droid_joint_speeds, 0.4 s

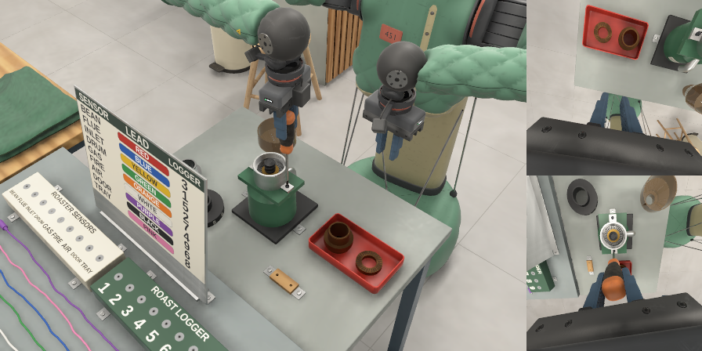R joints 113 32 -92 106 111 -94 -17, 692 -33 304, 0 0 -100, -100 -1 0, 29. L joints 121 47 -105 128 -69 83 68, 568 135 222, 0 0 -100, -17 -99 0, 22. Torso joints 513. Camera 1343 394 989, -55 -42 -72, -56 83 -5

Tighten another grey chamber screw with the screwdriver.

[-0.17, 0.01, 0.21, 0.01, -0.10, -0.15, -2.05, 0.79, 0.00, 0.00, 0.00, 0.00, 0.00, 0.00, 0.00, 0.80, 0.001]
